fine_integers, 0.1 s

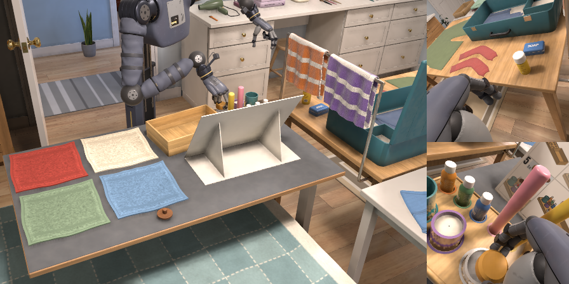R 406 -83 88, 1 17 -99, 98 -19 -2, 39, tips 15 19 124, 24 73 125, 6 72 125, -10 43 56, -22 42 51. L 399 351 222, 8 -16 -98, -98 -18 -5, 78, tips 15 0 124, 24 -93 126, 6 -93 125, -10 -40 66, -21 -39 59. Base. Camera 1239 -1654 1004, -41 74 -53, 87 50 3
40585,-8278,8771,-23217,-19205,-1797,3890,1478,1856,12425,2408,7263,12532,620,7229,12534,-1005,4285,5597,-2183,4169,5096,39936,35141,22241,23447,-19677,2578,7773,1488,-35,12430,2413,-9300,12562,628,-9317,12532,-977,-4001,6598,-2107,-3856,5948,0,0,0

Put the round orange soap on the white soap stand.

40996,-7790,7985,-23205,-19201,-1857,2445,1776,3956,12025,2273,6210,12328,601,6169,12229,-1017,4311,5582,-2146,4169,5092,39914,35105,22270,23448,-19679,2579,7778,1497,-49,12430,2410,-9310,12556,624,-9335,12533,-982,-3992,6598,-2076,-3860,5948,1,-5,0
